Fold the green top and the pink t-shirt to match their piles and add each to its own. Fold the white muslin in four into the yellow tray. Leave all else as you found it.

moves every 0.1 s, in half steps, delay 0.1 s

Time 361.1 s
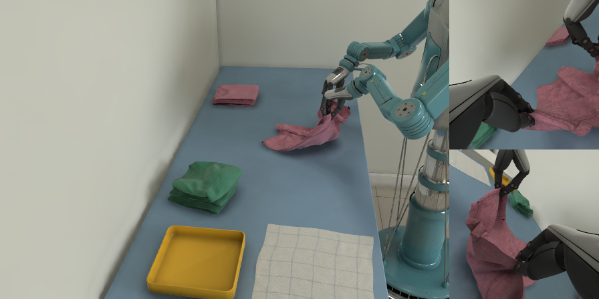C531 R597702670484598493411482458000t516540625i522553626m504545624e684671726 L586697623483598508590519460000t514461625i522452625m504451626e625658536

R487446503496524512500 L490462487504494511500e496488489
R487442503497520513500 L489456488504496514500e494486488
R489442501497516516500 L490454490504496514500e496486489
R487442500497514516500 L488450490504496514500
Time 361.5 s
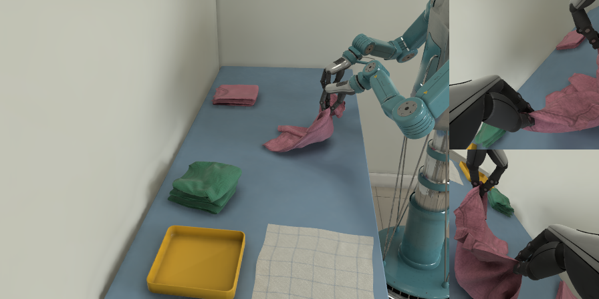C531 R594690671473596493407473474000t516540625i522553626m504545624e684673722 L584688621475596510589527464000t514461625i522452625m504451626e624656534

R486442502499514514500 L486448492506496515500
R486442502499514514500 L486446492506496515500
R486442502497514513500 L486446492504496514500
R487442500496514515500 L485444493504498514500
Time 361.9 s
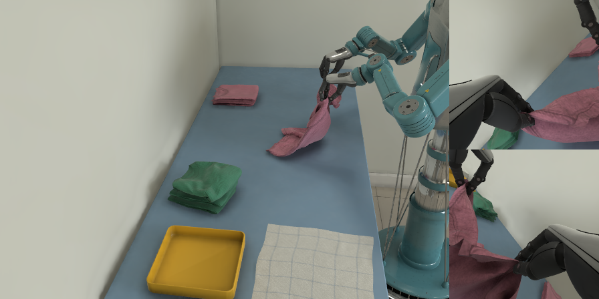C531 R590676671462592495409461485000t516541625i522553626m504545624e681674719 L580676619464592513587539468000t514461625i522452625m504451626e624654532

R486442502497514516500 L485444496504498514500
R483442502499514514500 L484444497504496514500e486482499
R483442502499514514500 L484446497504496514500e486480502
R483442502499510514500 L483446499506498512500e487482500
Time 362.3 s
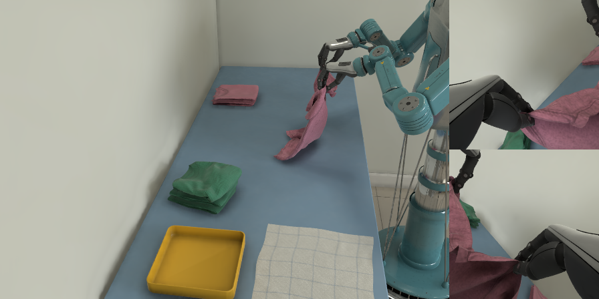C531 R587664672452588498413452495000t516541625i522553626m504545624e676675715 L577664618454588515583548472000t514461625i522452625m504451626e621650532

R482442503500506513500 L483446499506498512500e489484501
R481444505498504512500 L480446499504500511500
R479446504498502512500 L479446501503500513500
R479448504500502513500e469482501 L479448501504500511500
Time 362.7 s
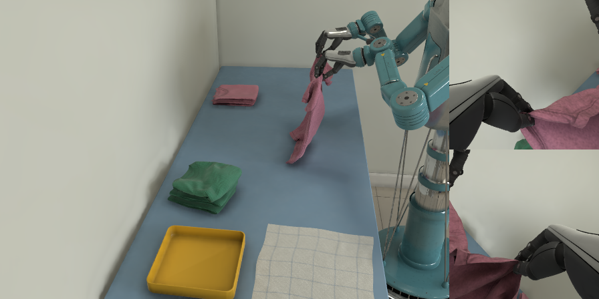C531 R582652673444583499417444499000t516540625i522553626m504545624e669673713 L572652618447583518579556474000t514461625i522452625m504451626e619646532

R481450505501502511500 L480450502504500511500
R482456506500502510500 L480454502502500510500
R483460505500502510500 L482458503502500510500
R485462503501502508500 L483462502504500508500
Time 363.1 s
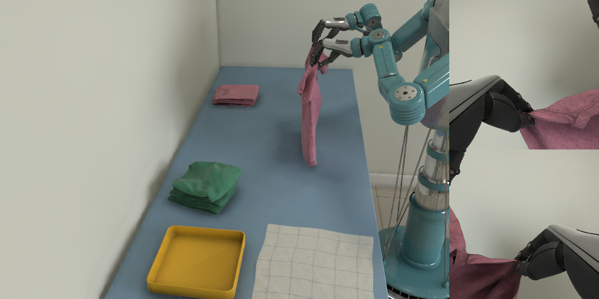C531 R578642674438579500421438500000t516540625i522553626m504545624e664669713 L568642619441579519575562475000t514461625i522452625m504451626e617643533

R485464503499500507500 L483466502502500507500
R486470502499500507500 L486470502502500507500
R487474503 L487474503e492484501
R490478502501502506500 L489476501502500504500
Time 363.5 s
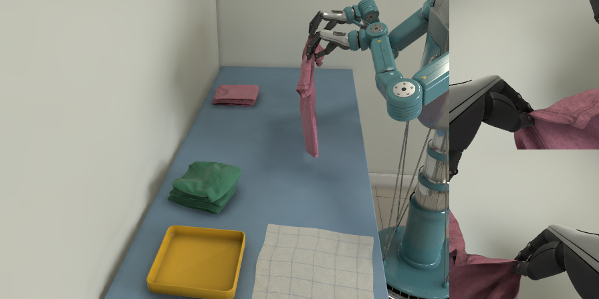C531 R575636674435576500424435500000t516540625i522553626m504545624e660667712 L565636619438576521572565476000t514461625i522452625m504451626e615641534

R492480504 L492480501502500504500
R494490501 L494488501
R497496500499500502500
hold
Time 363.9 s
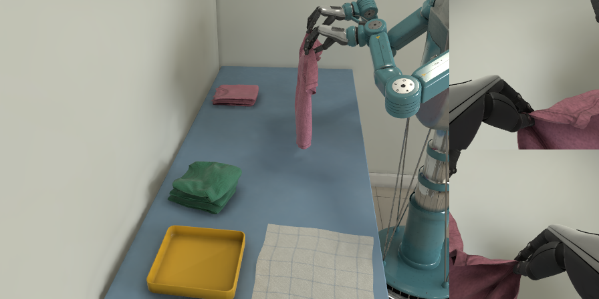C531 R574633675433575501425433501000t516540625i522553626m504545624e658666712 L563633619437575521571567476000t514461625i522452625m504451626e614639534

hold
hold
hold
hold
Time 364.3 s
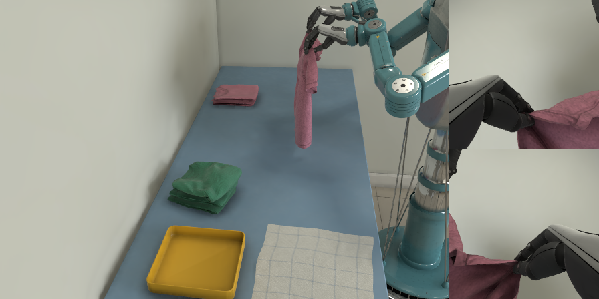C531 R574633675433574500426433501000t516540625i522553626m504545624e658666712 L563633620437575521571567476000t514461625i522452625m504451626e614639534

hold
hold
hold
hold
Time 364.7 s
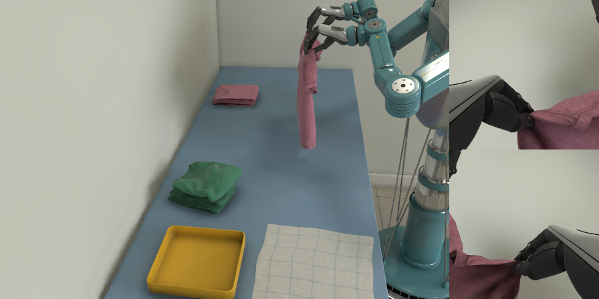C531 R574633675433574500426433501000t516540625i522553626m504545624e658666712 L563633620437575521571567476000t514461625i522452625m504451626e614639534

hold
hold
hold
hold
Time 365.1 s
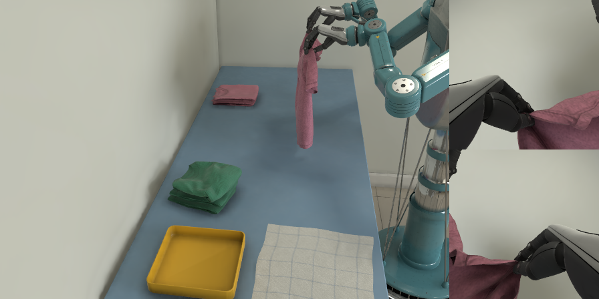C531 R574633675433574500426433501000t516540625i522553626m504545624e658666712 L563633620437575521571567476000t514461625i522452625m504451626e614639534

hold
hold
hold
hold
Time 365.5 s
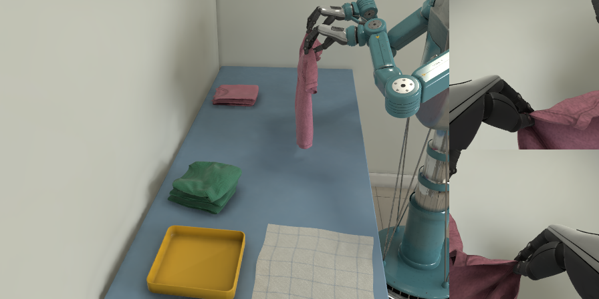C531 R574633675433574500426433501000t516540625i522553626m504545624e658666712 L563633620437575521571567476000t514461625i522452625m504451626e614639534

hold
hold
hold
hold
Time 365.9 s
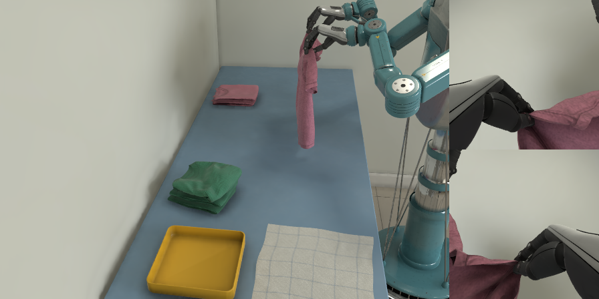C531 R574633675433574500426433501000t516540625i522553626m504545624e658666712 L563633620437575521571567476000t514461625i522452625m504451626e614639534

hold
hold
hold
hold
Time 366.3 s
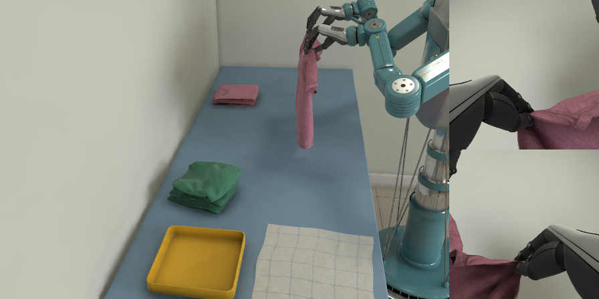C531 R574633675433574500426433501000t516540625i522553626m504545624e658666712 L563633620437575521571567476000t514461625i522452625m504451626e614639534

hold
R492498504 L493498499
R484498507 L484498500500500503500
R478498508 L477498500
R477498510500500503500 L474498500
R474496510 L472496500502502501500
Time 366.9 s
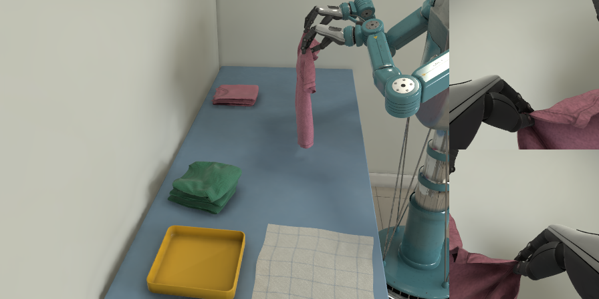C531 R570633676433574501426433501000t516540625i522553626m504545624e657665712 L560633620436574521570567476000t514461625i522452625m504451626e614639534

R473496511500500503500 L469496501
R471498510 L467498499500502503500
R467500512500500503500 L464500500
R464498512 L463500501500502503500
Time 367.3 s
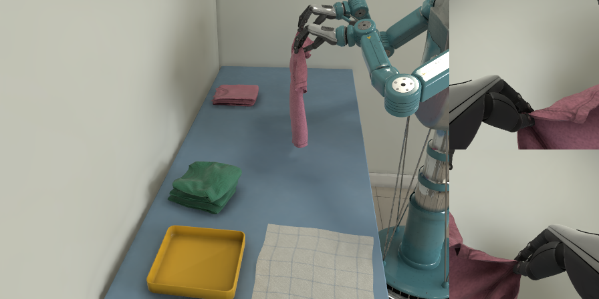C531 R564632678432573501427432501000t516540625i522553626m504545624e655664713 L553632620435573523569568476000t514461625i522452625m504451626e614638534

R462498513500500503500 L460498501e496492502
R459498513500500503500 L458498502503502503500e495490503
R457500512499500504500 L455500502
R454500512 L453500504502502504500
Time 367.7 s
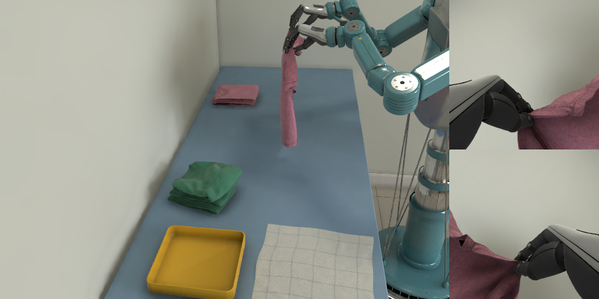C531 R556632681430572501428430501000t516540625i522553626m504545624e653661712 L545632620435572524568570476000t514461625i522452625m504451626e613637535

R453500514500500503500 L449500505
R450502514500500503500 L448502507500500503500
R446504513499500504500 L447504509502500504500
R443506513501500506500 L444506506
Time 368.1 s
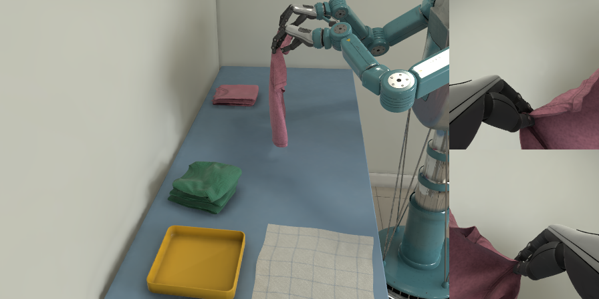C531 R546632684429570501430429501000t516540625i522553626m504544624e649658710 L534632621434570525566571476000t514461625i522452625m504451626e611637540

R442508512 L441508506502500504500
R443512513499500504500 L441512509501500506500
R447518511499500504500 L447518509e492496529
R465532508 L465532505e495502519
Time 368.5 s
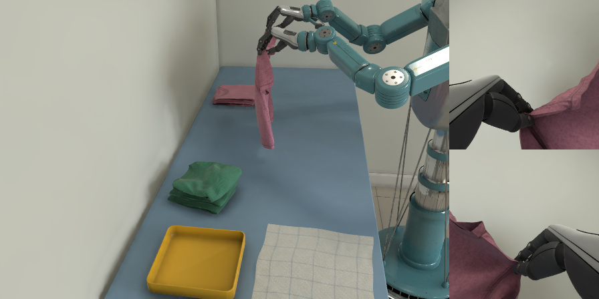C531 R533634686427568500432427501000t516540625i522553626m504544624e644654708 L522634623432568526564573476000t514461625i522452625m504451626e609636546

R485546503501500498500 L486544502500500497500
R504556498499500494500 L503556500499500494500
R514554498501500493500e519518505 L513556497498500493500
R521556496499500492500 L521556496498500493500
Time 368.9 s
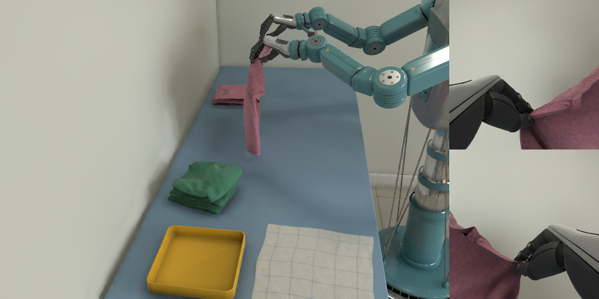C531 R531644687428570500430428501000t516540625i522553626m504544624e646658707 L519644623433570525566571476000t514461625i522452625m504451626e610640547

R524554496500500490500 L527554496496500492500
R531554494500500490500 L531554494496500492500
R535548495500500490500 L533548494498500490500
R539546493500500490500 L539546493496500489500
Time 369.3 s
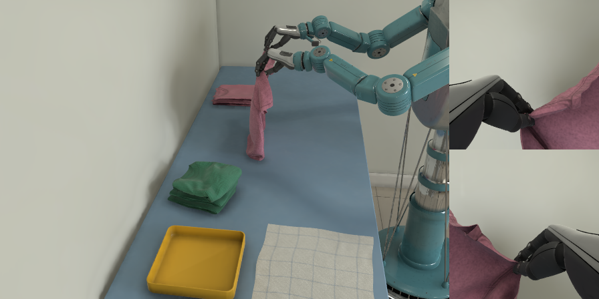C531 R537655686433574501426433500000t516541625i522553626m504545624e652663708 L525655622437574523570567474000t514461625i522452625m504451626e614645544

R542542493500500490500 L542544493495500491500
R543542491500500490500 L542542493496500492500
R542540493499500492500 L543540491498500490500e515512478
R543540491499500492500 L545540492498500490500e513510477
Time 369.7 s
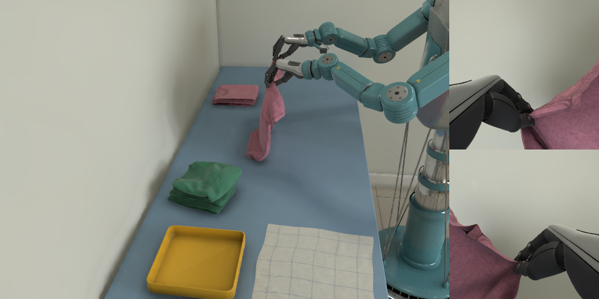C531 R547666684439579501421439500000t516541625i522553626m504545624e659668709 L535666621443580521575561472000t514461625i522452625m504451626e617649540

R542536493499500492500 L542536493496500492500
R527524496501500493500 L527524496
hold
R500502500
